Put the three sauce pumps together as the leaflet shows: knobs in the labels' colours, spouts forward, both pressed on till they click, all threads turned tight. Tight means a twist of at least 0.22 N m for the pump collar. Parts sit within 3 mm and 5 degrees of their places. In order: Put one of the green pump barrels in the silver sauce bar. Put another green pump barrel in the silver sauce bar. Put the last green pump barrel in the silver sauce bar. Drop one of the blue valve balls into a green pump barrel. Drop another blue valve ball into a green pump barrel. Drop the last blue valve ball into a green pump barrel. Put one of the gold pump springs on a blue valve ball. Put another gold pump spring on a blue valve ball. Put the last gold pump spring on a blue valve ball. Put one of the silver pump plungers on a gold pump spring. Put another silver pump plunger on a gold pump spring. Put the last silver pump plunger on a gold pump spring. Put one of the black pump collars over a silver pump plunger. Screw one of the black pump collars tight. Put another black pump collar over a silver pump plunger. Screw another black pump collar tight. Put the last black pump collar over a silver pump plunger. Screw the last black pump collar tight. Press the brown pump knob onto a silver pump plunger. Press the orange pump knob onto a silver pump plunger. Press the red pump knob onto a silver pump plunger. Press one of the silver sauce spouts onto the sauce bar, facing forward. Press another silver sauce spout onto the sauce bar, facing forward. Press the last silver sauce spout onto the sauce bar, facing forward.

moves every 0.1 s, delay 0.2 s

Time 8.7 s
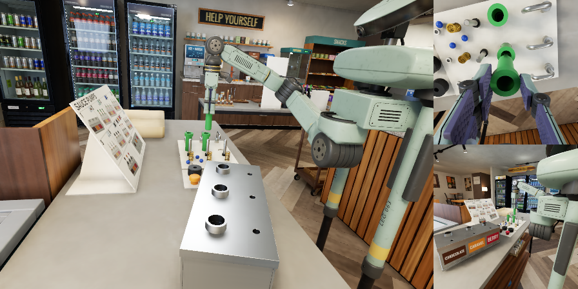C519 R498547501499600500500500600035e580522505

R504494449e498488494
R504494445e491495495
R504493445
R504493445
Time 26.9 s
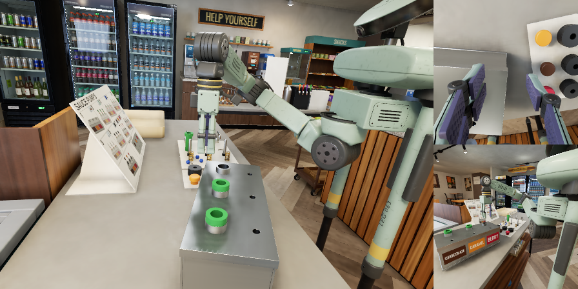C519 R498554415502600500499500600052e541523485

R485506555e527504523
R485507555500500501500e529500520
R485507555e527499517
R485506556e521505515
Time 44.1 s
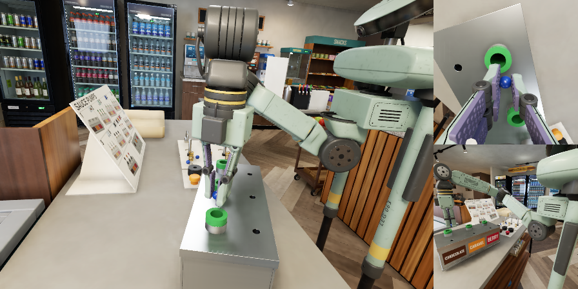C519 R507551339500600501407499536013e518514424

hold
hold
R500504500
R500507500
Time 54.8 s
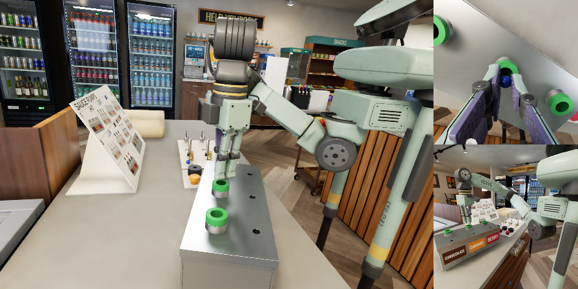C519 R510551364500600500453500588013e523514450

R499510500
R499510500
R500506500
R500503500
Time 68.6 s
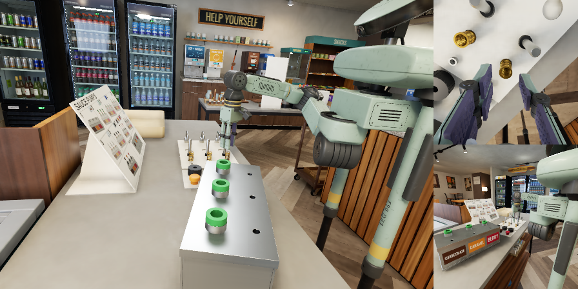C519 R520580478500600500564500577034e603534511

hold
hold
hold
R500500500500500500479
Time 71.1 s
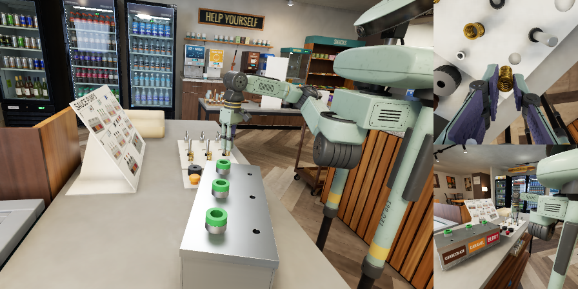C519 R519574469500600500564500577018e599528509

R497478450e471477488
R497478449499498500500e465486489
R497479451499498500500e460494490
R497478450
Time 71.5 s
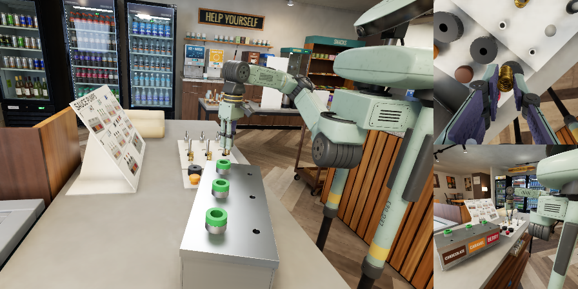C519 R517565448499600501562500579018e586519505

R497478451499498500500e459488481
R497478450e457491479
R497479451499498500500e454495476
R497479450e455493472
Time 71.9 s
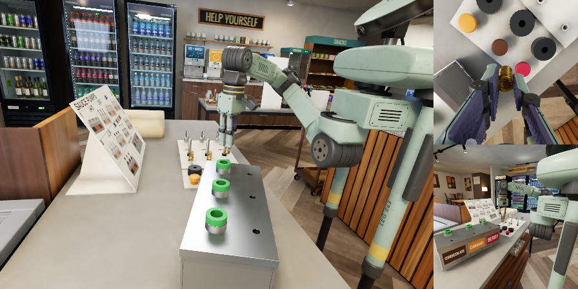C519 R516556427499600500560500580018e568515498

R497479450500498500500e459489467
R497481449e458493464
R497485449500498500500e460495462
R496492448499498500500e459501460
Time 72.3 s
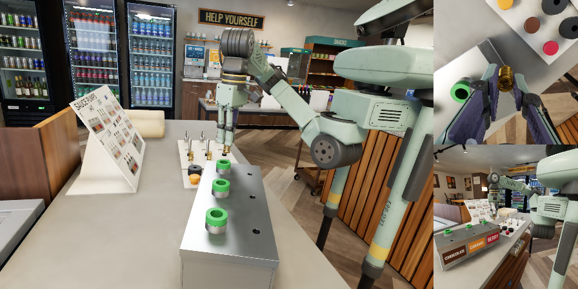C519 R514547406500600501558500582018e550511485

R496498447499498500500e465499458
R497501447e466502456
R497500446500498501500e468504452
R496500445
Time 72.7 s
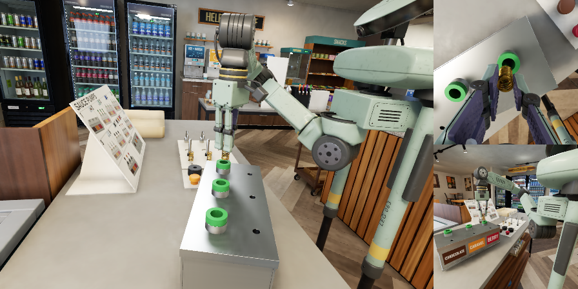C519 R512545384500600500556499583018e533511467

R496501445499498500500
R497500445499498500500e479506449
R496500447499498501500e481509448
R496501447499498501500e488504448
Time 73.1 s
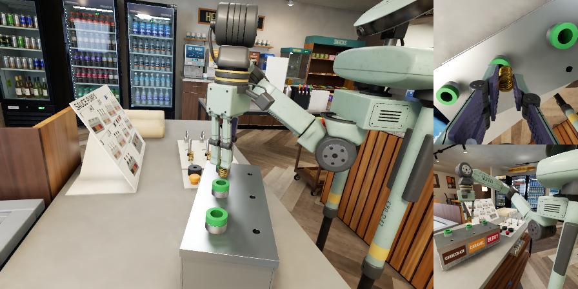C519 R510545361500600501553499585018e523512446

R497501449e495499452
R497502459499499501500e498499462
R497503472e500500474
R498502486
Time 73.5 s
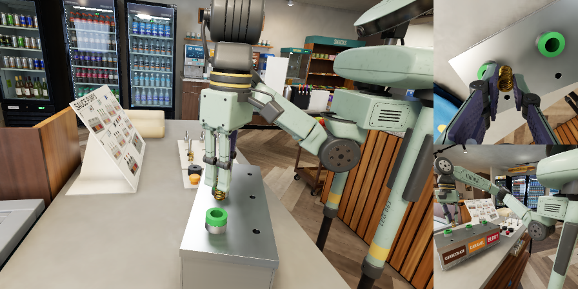C519 R509545340500600501552499586018e519513425

hold
hold
hold
hold
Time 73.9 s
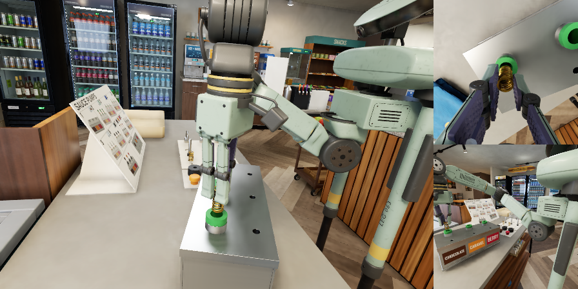C519 R508546337499600500551501586018e519513422

hold
R500502500500500499500
R499504501
R499506501
R500506500
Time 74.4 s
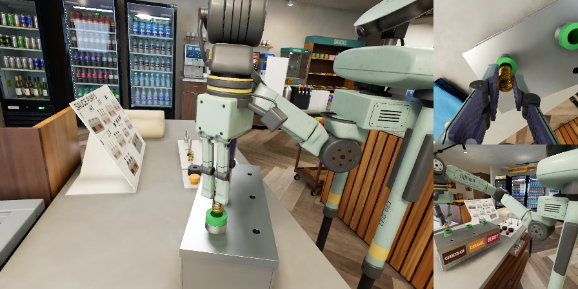C519 R508547337500600500551500586018e519513422

R500506500
R500505500
R500504500
hold
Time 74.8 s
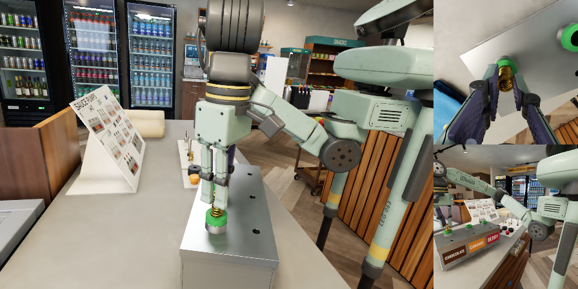C519 R508549337500600500551500586018e518514423

R500500500
hold
R500500500
R500505500
R500510500
R500512500
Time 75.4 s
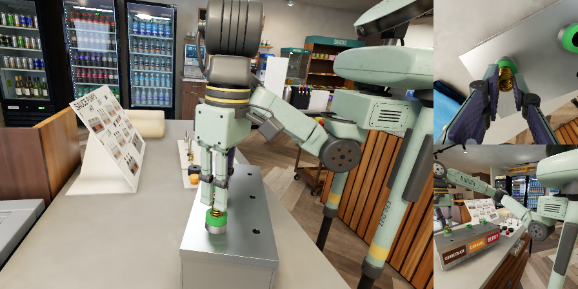C519 R508550337500600500551500586018e518515423

R500511500500500500511
R500507500
hold
hold
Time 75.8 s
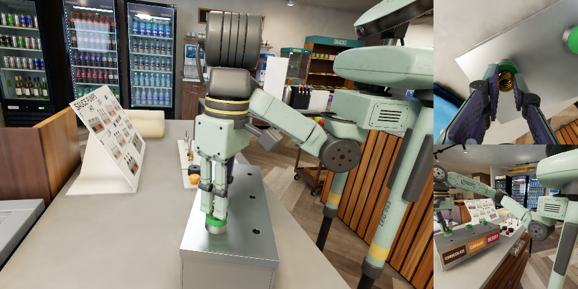C519 R508554337500600500551500586020e517517424

R500500500
hold
hold
R499495510
R498490523500500500505e503494520
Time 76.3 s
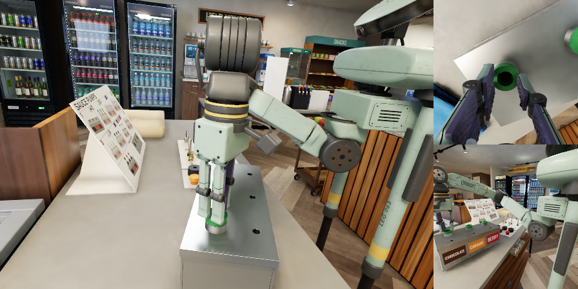C519 R508555337500600500551500586029e517517424

R497491538e504495535
R497496548e504500545
R497500554e506504550
R496501556
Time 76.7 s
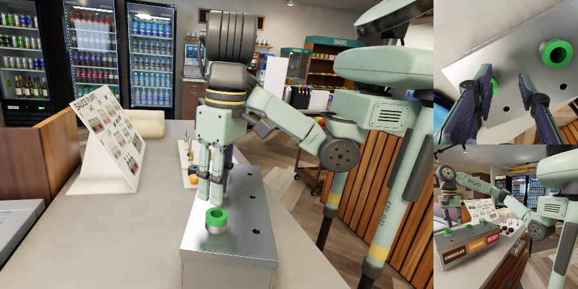C519 R507552351500600499551501586034e519516437

R496500557
R496500556
R496500556e516510546
R496500557e519510545
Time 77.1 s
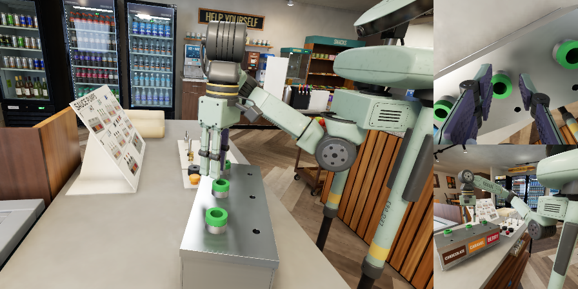C519 R506552374500600499551501586034e523520459

R496500556e527502544
R496501555e533497543
R496502557e534501541
R496504557e537500539
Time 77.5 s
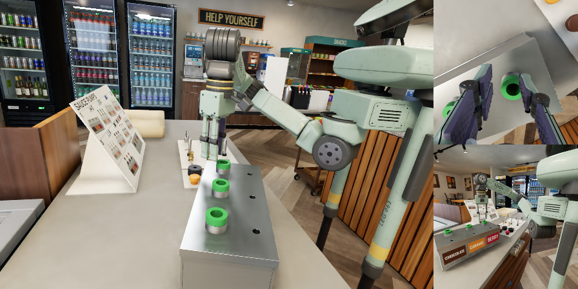C519 R505552398500600499551501586034e535522478

R496509554e536504535
R497512553501500500500e538503532
R496515555e539504529
R496514555e537506526
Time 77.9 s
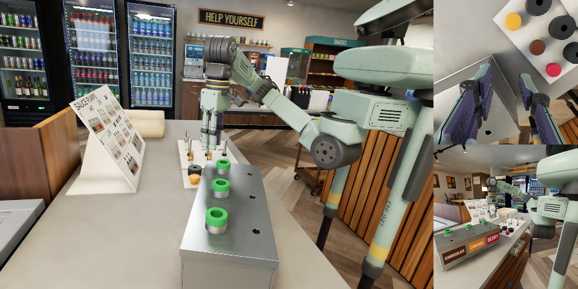C519 R504555421500600499551501586034e551524493

R496514554e538503522
R496514553e536505519
R496514553e531509516
R496514553e533502513
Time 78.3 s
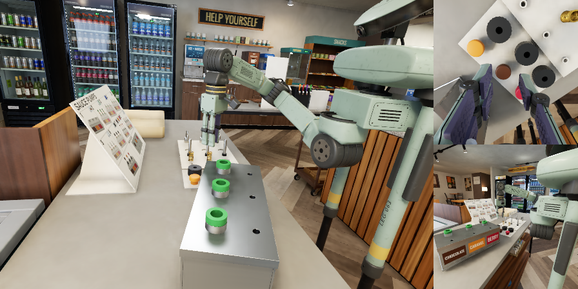C519 R503561444500600500551500586034e567526503

R496514553e532501511
R497512551e524507509
R497510540e516511508
R498508530
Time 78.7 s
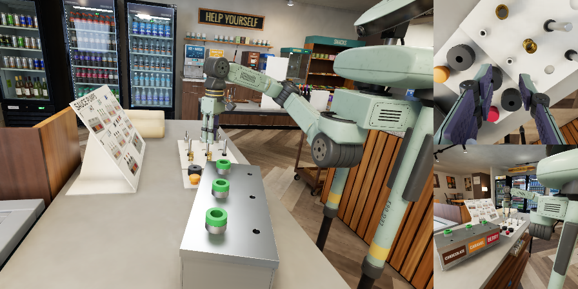C519 R502567466500600499551500586034e579528507

R499504515
hold
hold
hold
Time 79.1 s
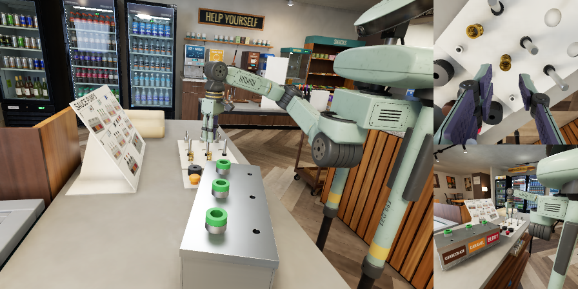C519 R501569475500600500551500586034e582531509

R500500500
R500502500
R500513499
R500525499
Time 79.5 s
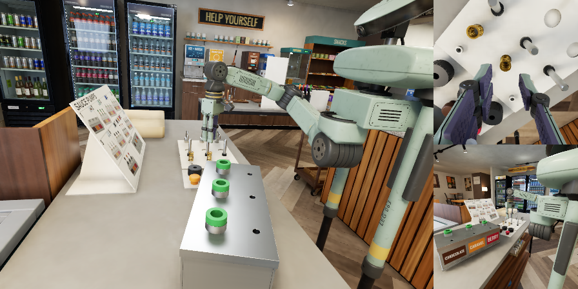C519 R501569474500600500551500586034e582531509

R500533500e502515504
R500534500e503515504
R500524500e502511503
R500512500
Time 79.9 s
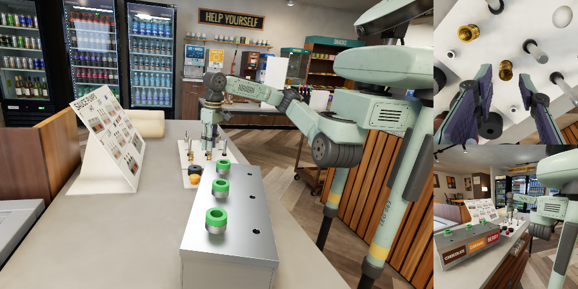C519 R501582474500600500551500586034e583537510

R500505500
hold
hold
R500499500500500501479
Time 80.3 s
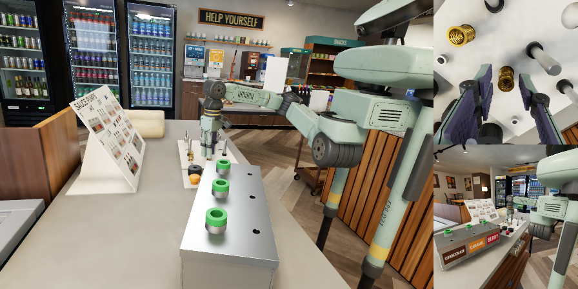C519 R501585474500600500551500586034e583539511

hold
R500500500500500500500
R500500500
hold
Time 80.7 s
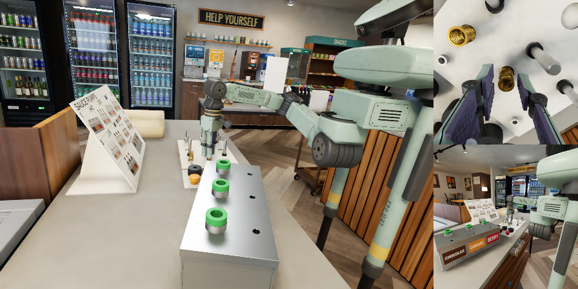C519 R501585474499600500551500586023e583539511

hold
hold
R500500500500500500492
R500499500
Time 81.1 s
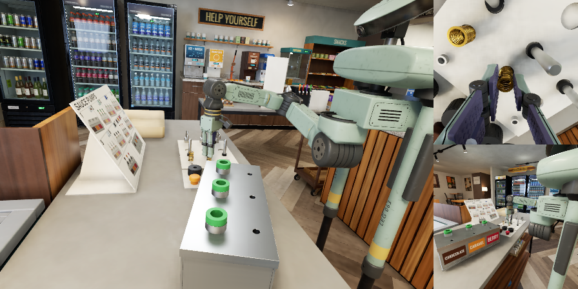C519 R501585474500600500551500586018e583539511

R500494500
R500488500
R500485500
R500485500
